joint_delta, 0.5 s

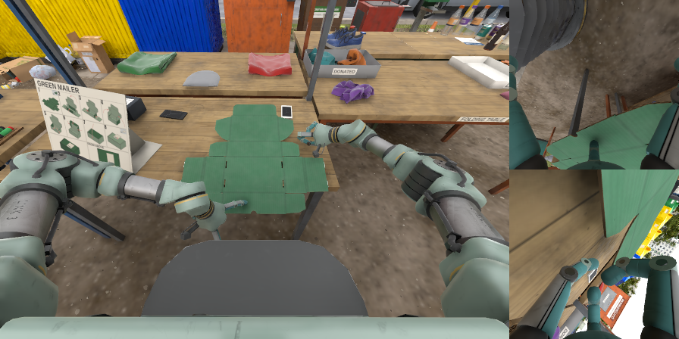R joints 66 34 -79 50 -62 39 110, 739 -202 844, 57 62 -54, 43 33 84, 9, tips 0 0 147, 16 10 108, -17 9 108. L joints 74 38 -111 126 -147 74 148, 367 113 755, 10 -19 -98, 32 94 -15, 142, tips 0 109 127, 93 -53 131, -95 -55 129. Torso joints 349. Base. Head 0 50. Camera 104 0 1379, 64 0 -77, 0 -100 0

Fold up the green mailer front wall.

R505488493507495477523501t500500500i500500500m500500500 L500499499498503502499500t500500499i502499498m500500500 B500500500
